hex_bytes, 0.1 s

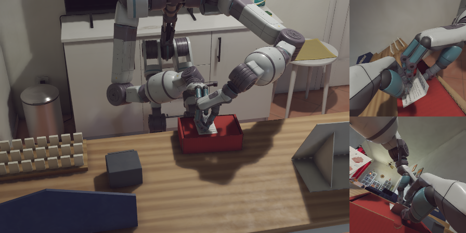R 113 1005 1593, 7 57 -82, -2 -82 -57, 30, tips 22 29 154, 30 80 155, 6 80 154. L 121 1027 1541, -6 100 -1, 99 6 13, 0, tips 18 -56 152, 30 -64 154, 6 -64 154. Base. Camera 1902, 0 54 84, 100 0 0

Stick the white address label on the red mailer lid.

8017E27CC800800800D968008008008008008007FE8167FE800800800800800800FFF7F97FE80C800800800800800800800800800
